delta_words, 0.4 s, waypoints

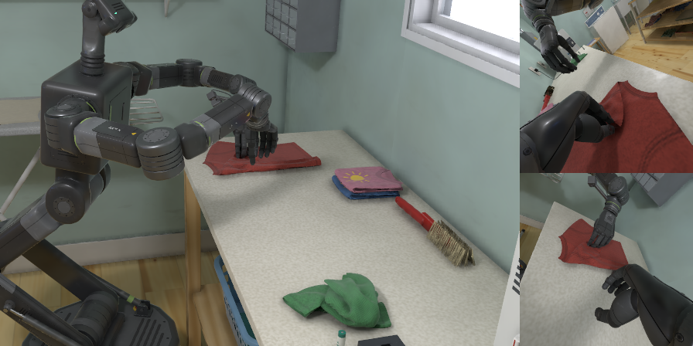R 9 664 1626, 0 100 0, 24 0 97, 37, tips 15 21 125, 21 73 125, 4 73 125, -13 73 122, -28 76 110. L -38 750 1855, 1 99 -14, -10 14 99, 0, tips 15 -39 126, 21 -52 126, 4 -49 127, -13 -47 122, -28 -49 109. Base. Camera 1638, 1 40 92, 100 -3 0

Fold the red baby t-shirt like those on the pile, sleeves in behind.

R right 0 close 1t500500500i500501500m500500500l500500500 L left 2 up 3 away 6 tipnear 9 cw 3 tipright 1t501486496i499508497m500505498r500500500l500500500 B500500500
